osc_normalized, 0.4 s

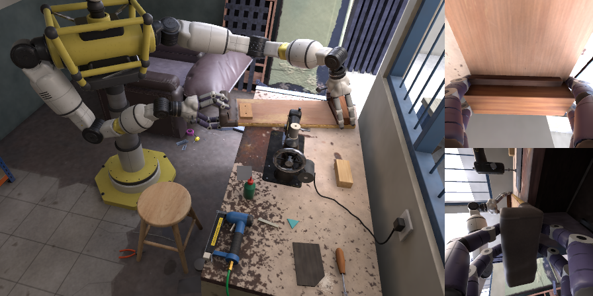R 461 491 806, 30 94 -15, -4 -14 -99, 82, tips 29 -49 235, 29 58 235, -29 57 235, -29 -52 235. L 714 1096 802, 15 31 -94, -90 43 -1, 202, tips 29 124 230, 29 -123 231, -29 -122 230, -29 125 228. Camera 1637 -139 1797, -64 34 -69, 44 90 3

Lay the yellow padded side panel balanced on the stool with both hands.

[0.007, -0.079, 0.098, 0.005, 0.002, 0.011, 0.34, 0.000, 0.000, 0.000, 0.000, 0.000, 0.000, 0.000, 0.000, 0.000, 0.000, 0.000, 0.000, -0.036, -0.065, 0.099, -0.003, 0.003, 0.006, -1.00, 0.000, -0.062, 0.013, 0.000, 0.094, 0.011, 0.000, 0.071, 0.011, 0.000, -0.086, 0.016]
